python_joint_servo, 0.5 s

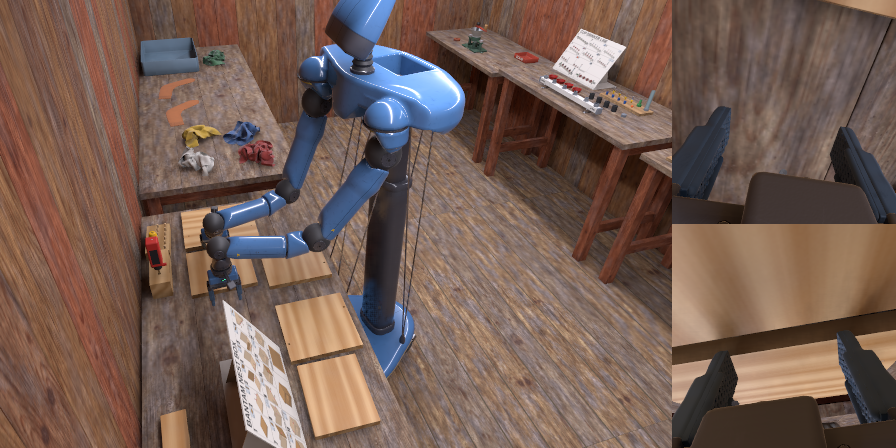R joints -8 18 76 -34 -104 -76, 513 -280 39, -12 -56 -82, 98 -20 0, 80. L joints -16 29 69 0 -98 -84, 589 65 61, 0 0 -100, -98 18 0, 80. Torso joints 668. Base. Camera 887 1315 1300, -41 -69 -60, -87 50 2
right.servo_j([-0.133, 0.306, 1.335, -0.596, -1.823, -1.334])
right.gripper.move(0.080)
left.servo_j([-0.287, 0.513, 1.207, 0.001, -1.718, -1.465])
left.gripper.move(0.080)
torso.move(0.668)
base.move(0.000, 0.000, 0.000)

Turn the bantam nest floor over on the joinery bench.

right.servo_j([-0.171, 0.329, 1.252, -0.580, -1.792, -1.268])
left.servo_j([-0.286, 0.515, 1.202, 0.002, -1.716, -1.466])
